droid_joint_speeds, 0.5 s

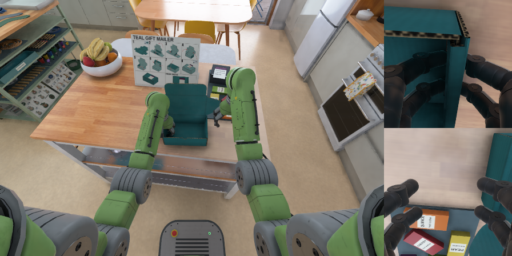R joints -4 3 59 57 114 155 28, 559 -158 134, 7 0 -100, 0 100 0, 63, tips 18 -39 146, 18 40 147, -18 40 146, -18 -40 146. L joints -8 0 54 49 40 -120 -42, 570 137 27, 10 0 -99, 0 100 0, 4, tips 19 13 145, 18 -7 143, -18 -8 144, -18 12 144. Torso joints 795. Base. Head 0 55. Camera 108 5 731, 57 0 -82, 0 -100 0

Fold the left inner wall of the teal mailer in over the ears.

[0.00, 0.01, -0.01, 0.00, 0.00, 0.00, 0.01, 0.50, 0.000, 0.000, 0.000, 0.000, 0.000, 0.000, 0.000, 0.000, 0.000, 0.000, 0.000, 0.000, 0.01, 0.01, -0.01, 0.00, 0.00, 0.00, -0.01, 1.00, 0.000, 0.000, 0.000, 0.000, 0.000, 0.000, 0.000, 0.000, 0.000, 0.000, 0.000, 0.000, 0.000, -0.019, -0.132, 0.182, 0.00, 0.00]
